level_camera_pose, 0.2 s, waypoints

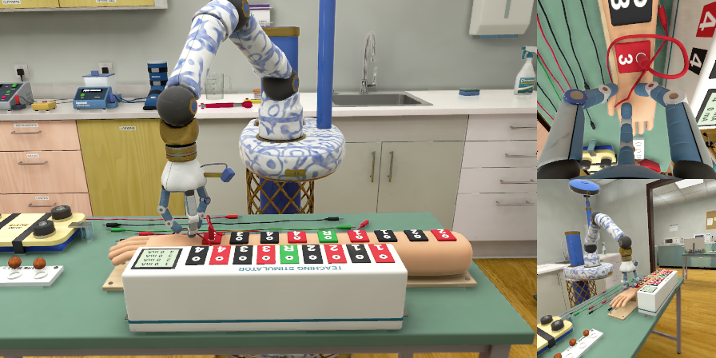R -173 385 780, 1 100 -1, -58 0 -81, 28, tips 0 -23 146, 19 11 146, -19 11 146. Base. Camera 1297, -1 34 94, 100 2 0
R457596445501600499442500419028t500500500i500500500m500500500 B500500500

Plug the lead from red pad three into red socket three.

R457596445501600499442500419025t500503500i498499500m502499500
